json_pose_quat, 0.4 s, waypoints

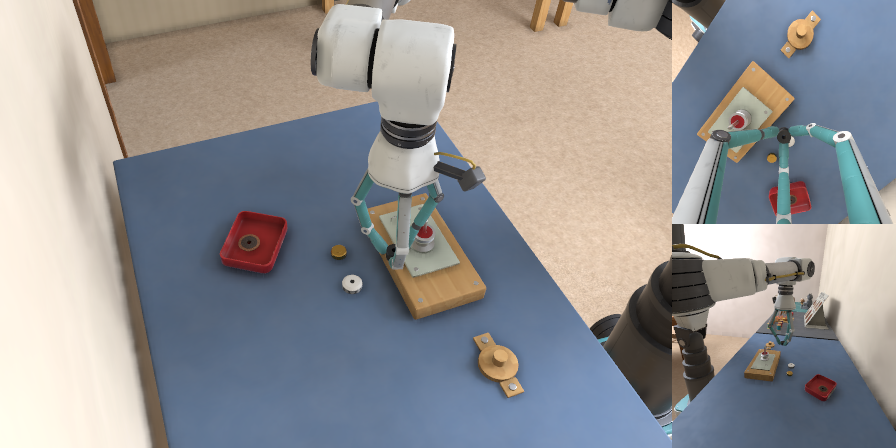R 530 -58 100, 1 0 -100, 96 28 1, 15, tips 0 -15 199, 13 7 199, -11 6 199. Camera 748 445 759, -18 -64 -75, -96 26 0
{"arm": {"position": [0.530, -0.058, 0.100], "rotation": [0.002, 0.602, 0.799, 0.003], "gripper": 0.015, "thumb": [0.000, -0.015, 0.199], "index": [0.013, 0.007, 0.199], "middle": [-0.011, 0.006, 0.199]}}

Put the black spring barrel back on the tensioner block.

{"arm": {"position": [0.469, -0.104, 0.121], "rotation": [0.000, 0.602, 0.799, 0.000], "gripper": 0.001, "thumb": [0.000, -0.004, 0.195], "index": [0.000, 0.000, 0.194], "middle": [0.002, -0.002, 0.194]}}
